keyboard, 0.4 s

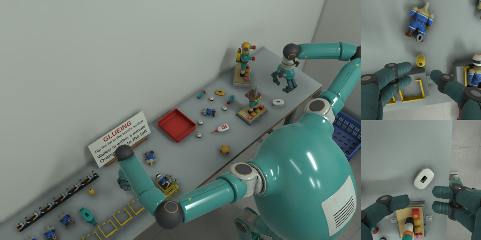R 457 1355 1218, 1 100 0, 65 -1 -76, 29, tips 0 -24 130, 12 23 131, -12 22 130. L -243 1382 718, 0 100 0, 89 0 45, 27, tips 0 23 145, 12 -22 146, -12 -22 147. Base. Camera 1475, -3 80 60, 100 3 0

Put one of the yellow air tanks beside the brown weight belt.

L> d1 f14
